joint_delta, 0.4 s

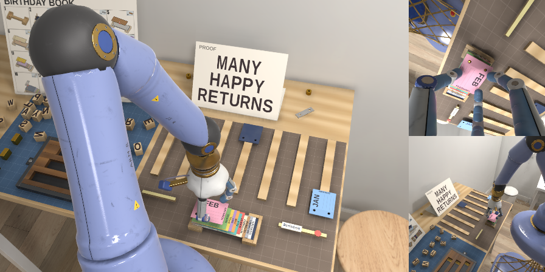R joints -35 33 -36 137 52 22 -46, 370 7 68, 1 -2 -100, 100 0 1, 48, tips 0 -39 147, 22 18 149, -23 17 149. Torso joints 579. Base. Camera -57 -171 896, 58 24 -78, 30 -95 -7

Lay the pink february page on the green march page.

R506501504501503497495485t500515496i495492498m506490497 B500500500
